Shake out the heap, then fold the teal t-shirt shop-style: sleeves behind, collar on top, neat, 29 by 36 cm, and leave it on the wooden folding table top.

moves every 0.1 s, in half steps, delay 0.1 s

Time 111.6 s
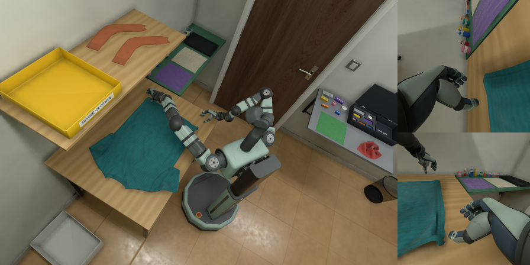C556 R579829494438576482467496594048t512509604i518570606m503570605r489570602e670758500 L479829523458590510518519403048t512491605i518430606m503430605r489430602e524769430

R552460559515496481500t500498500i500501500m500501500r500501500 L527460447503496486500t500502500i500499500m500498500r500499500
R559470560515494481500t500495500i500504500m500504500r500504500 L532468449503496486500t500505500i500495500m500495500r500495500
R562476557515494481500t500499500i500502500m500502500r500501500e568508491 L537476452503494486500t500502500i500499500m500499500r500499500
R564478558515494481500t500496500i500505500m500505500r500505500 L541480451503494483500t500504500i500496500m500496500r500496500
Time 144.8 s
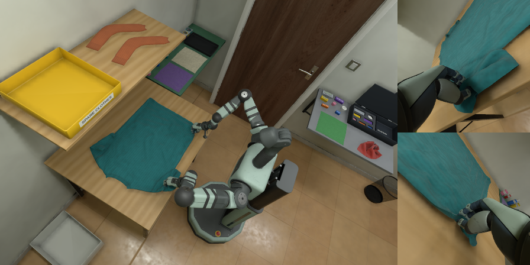C556 R565852473500600500413500549000t513539602i520547604m504547604r490544602e630758490 L527853371496600501595504470006t514463600i517448603m503443603r490442602e536754324

Lt499507503i500499501m500501501
L504504499t499507503r500504500
Lm500501501
Lt500504501i500499501r500502500
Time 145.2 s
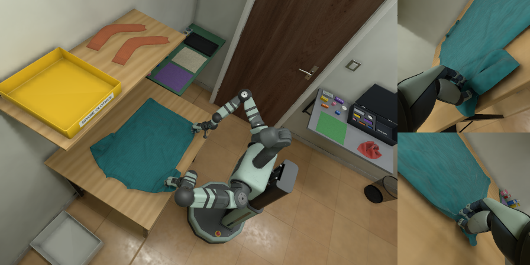C556 R565852473500600500413500549000t513539602i520547604m504547604r490544602e630758490 L527853371496600501595504470013t513471603i517447604m503444604r490448602e536754324

Lt500504501i500498501m500500501r500499500
Lt500506501i500496501m500499501r500496500
L503504497t500507501i500495501m500498501r500493500
Lt500506501i500495501m500498501
Lt500505501i501495501m500498501
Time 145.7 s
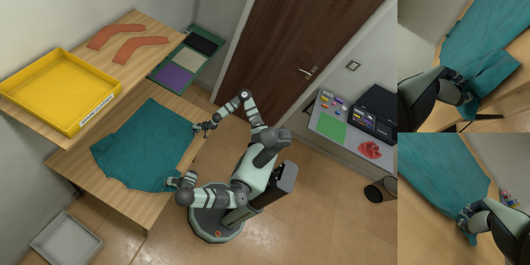C556 R565852473500600500413500549000t513539602i520547604m504547604r490544602e630758490 L527853371496600501595504470019t513476604i517445605m503443605r490445602e536754324

L501504499t500501501i500499501m500500501r500501500
Lt500496500i500501500r500505500
Lt500491498i500504499m500501500r500506500
Lt500490498i500505499m500502500r500505500
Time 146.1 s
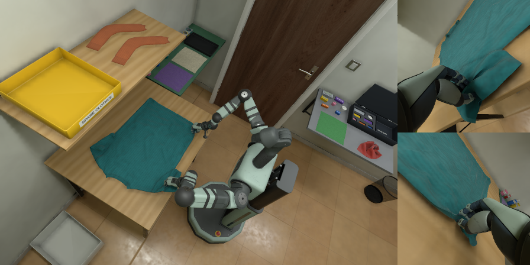C556 R565852473500600500413500549000t513539602i520547604m504547604r490544602e630758490 L527853371496600501595504470021t513477605i517444605m503444605r490445602e536754324

Lt500491498i500505499r500503500
L504502499t501489496i500507498m500503499
Lt502483492i500511496m500506498r500502500
L504504499t503479490i499514495m500508498
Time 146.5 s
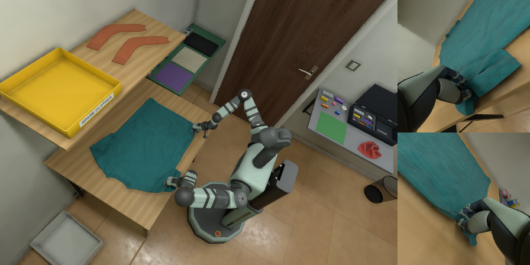C556 R565852473500600500413500549000t513539602i520547604m504547604r490544602e630758490 L527853371497600501595504470004t513465602i518450604m503446604r490449602e536754324

hold
Lr500501500
L503504497t502484492r500502500
Lt502487494i500511496r500503500
Lt502486493i500512496
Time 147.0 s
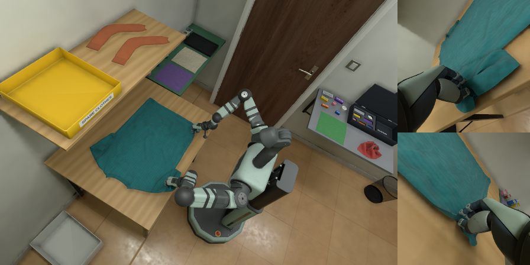C556 R565852473500600500413500549000t513539602i520547604m504547604r490544602e630758490 L527853371497600501595504470001t513463601i517450604m503449604r490451602e536754324

Lt503483491i500514495m501506498
Lt503480489i500516494m501507498
Lt504478488i500517493m501508497
Lt504477487
Li500518493m500508497r500501500
hold
L500504497t504476486i500518492
L501504499i498519492m500509497r500501500
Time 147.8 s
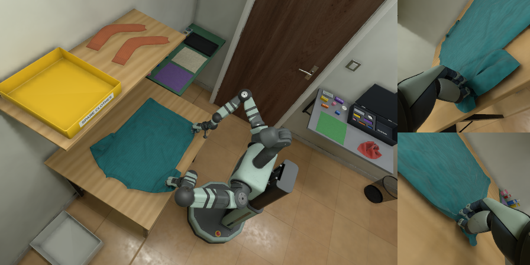C556 R565852473500600500413500549000t513539602i520547604m504547604r490544602e630758490 L527853371496600501595504470000t514463602i518451605m504450604r490454602e536754324

Lt502475486i496518492r500501500
Lm500507497r500502500
Lm501508497
Lt504477487
hold
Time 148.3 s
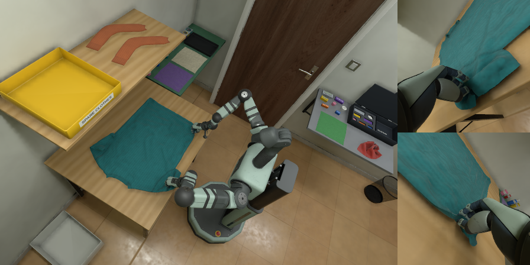C556 R565852473500600500413500549000t513539602i520547604m504547604r490544602e630758490 L527853371497600501595504470000t513460601i524453604m503452604r490456602e536754324

L504502499t504477486i493516493r500501500
Lm500509496
Lt504477486i494518492
Li499520490r500501500
hold
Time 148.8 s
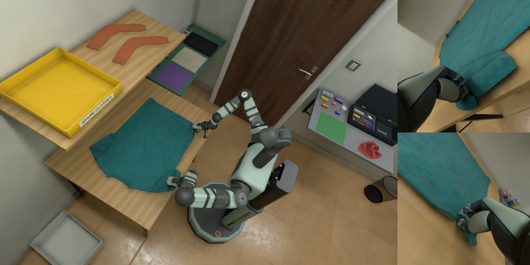C556 R565852473500600500413500549000t513539602i520547604m504547604r490544602e630758490 L527853371497600501595504470000t510459601i518451605m502452605r490456602e536754324

Lt506477486m502510495
R501496499 L499496499499500499500
R500488500499500499500 L497486500499500496500
R499478501 L491468503497502494500
R499470501500500497500 L490454504497504494500
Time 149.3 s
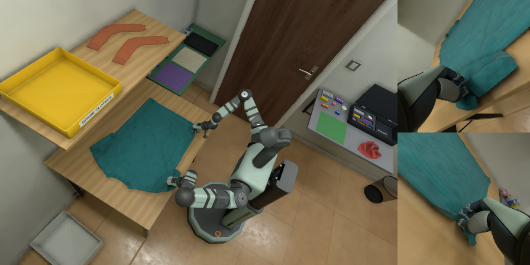C556 R565851473500600499413500549000t513539602i520547604m504547604r490544602e631757490 L527852371498600500595502470000t510459601i518451605m503452605r490457602e536753323

R499468501499500496500 L487448507497504494500
R496470501497500494500 L484448509497504494500
R493474504 L480452511497504494500
R490476507499500496500 L476456512499504496500
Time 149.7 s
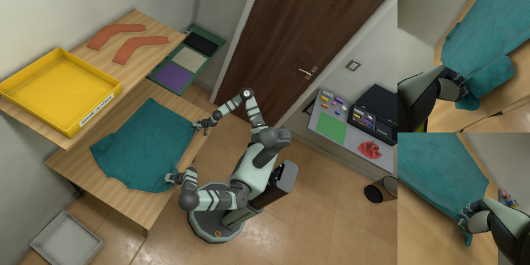C556 R564845474503600498413504549000t513540602i520547604m504547604r490544602e632753489 L524842373503600499595497467000t510459601i518451605m503452605r490457602e540746317

R490478507497500494500 L473456515500504497500
R490478507497500494500 L473456515499506499500
R490478507496500496500 L473458515499506499500
R490480507496500496500 L473458515500506500500
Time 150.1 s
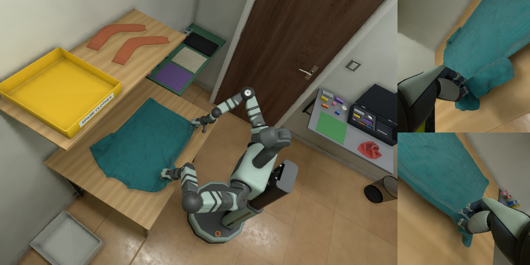C556 R562840475507600496413508549000t513540602i520547605m504547604r490544602e631750488 L518833376505600497593494464000t510459601i518451605m503452605r490457602e543742314

R490480507499500496500 L471458516500504500500e504494499
R490480507499500496500 L471458516499504499500
R487482507497500494500 L470464517500506497500
R484488509496500493500 L468470519500506497500
